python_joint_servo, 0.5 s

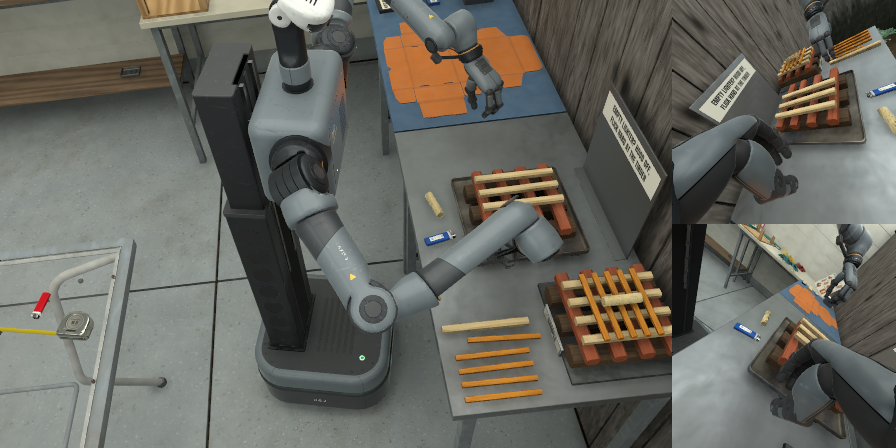R joints 36 53 -29 103 97 -86 -59, 522 -166 931, 1 1 -100, -21 98 0, 22, tips 16 28 124, 25 67 125, 6 66 124, -13 41 66. L joints 67 113 -78 141 92 -32 6, 463 266 1004, 1 0 -100, -77 63 -1, 25, tips 17 -26 124, 25 -67 125, 6 -68 124, -13 -40 67. Torso joints 664. Base. Camera 350 -1026 2100, -16 61 -77, 99 14 -9
right.servo_j([0.630, 0.919, -0.512, 1.798, 1.697, -1.495, -1.037])
right.gripper.move(0.022)
right.move_thumb(0.016, 0.028, 0.124)
right.move_index(0.025, 0.067, 0.125)
right.move_middle(0.006, 0.066, 0.124)
right.move_ring(-0.013, 0.041, 0.066)
left.servo_j([1.167, 1.970, -1.355, 2.452, 1.606, -0.559, 0.096])
left.gripper.move(0.025)
left.move_thumb(0.017, -0.026, 0.124)
left.move_index(0.025, -0.067, 0.125)
left.move_middle(0.006, -0.068, 0.124)
left.move_ring(-0.013, -0.040, 0.067)
torso.move(0.664)
base.move(0.000, 0.000, 0.000)

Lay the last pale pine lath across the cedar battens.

right.servo_j([0.386, 1.089, -0.369, 1.761, 1.789, -1.513, -1.305])
right.move_thumb(0.016, 0.027, 0.124)
right.move_index(0.025, 0.066, 0.125)
left.servo_j([1.166, 1.969, -1.356, 2.451, 1.605, -0.559, 0.096])
left.move_middle(0.006, -0.067, 0.124)
left.move_ring(-0.013, -0.040, 0.066)
